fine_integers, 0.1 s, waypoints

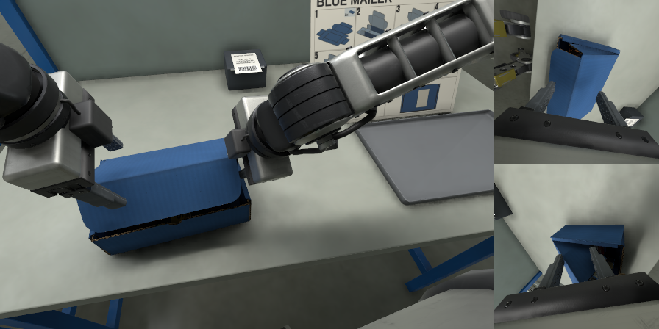R 384 -97 123, 52 20 -83, -85 4 -52, 50. L 363 84 181, 23 -15 -96, 97 -4 24, 78. Base. Head -18 50. Camera 113 -24 437, 61 -20 -77, -31 -95 0
38427,-9651,12279,-18440,18149,-3199,4975,36287,8358,18109,20895,19644,982,7790,0,0,0,-3159,8713

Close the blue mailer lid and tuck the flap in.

38536,-9625,12297,-18503,18207,-3279,4933,36047,8545,15413,20870,19596,1016,7790,21,11,-3,-3114,8709
